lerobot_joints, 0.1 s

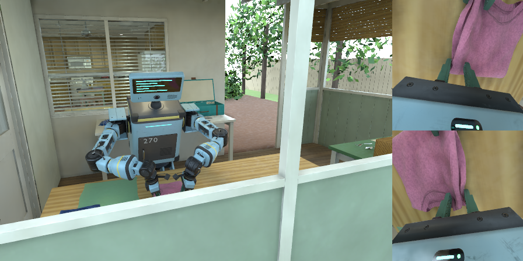R joints 92 29 -78 89 -91 82 154, 486 -83 821, -21 28 -94, 96 -9 -25, 30. L joints 105 19 -96 75 104 -77 -41, 508 48 821, -28 -23 -93, -96 9 27, 30. Torso joints 414. Base. Camera 1766 -305 1547, -91 32 -26, 33 94 -2
{"right_j1.pos": 92.0, "right_j2.pos": 28.8, "right_j3.pos": -78.0, "right_j4.pos": 88.9, "right_j5.pos": -91.5, "right_j6.pos": 82.4, "right_j7.pos": 154.1, "right_grip.pos": 27, "left_j1.pos": 105.0, "left_j2.pos": 18.9, "left_j3.pos": -96.1, "left_j4.pos": 74.9, "left_j5.pos": 104.1, "left_j6.pos": -76.7, "left_j7.pos": -40.9, "left_grip.pos": 27, "t1.pos": 413.8, "forward.pos": 0.0, "left.pos": 0.0, "turn_left.pos": 0.0}

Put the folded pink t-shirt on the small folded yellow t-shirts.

{"right_j1.pos": 91.9, "right_j2.pos": 28.5, "right_j3.pos": -77.8, "right_j4.pos": 88.0, "right_j5.pos": -90.1, "right_j6.pos": 83.4, "right_j7.pos": 153.8, "right_grip.pos": 22, "left_j1.pos": 105.2, "left_j2.pos": 19.0, "left_j3.pos": -96.2, "left_j4.pos": 75.4, "left_j5.pos": 104.1, "left_j6.pos": -77.0, "left_j7.pos": -40.3, "left_grip.pos": 22, "t1.pos": 413.8, "forward.pos": 0.0, "left.pos": 0.1, "turn_left.pos": 0.0}
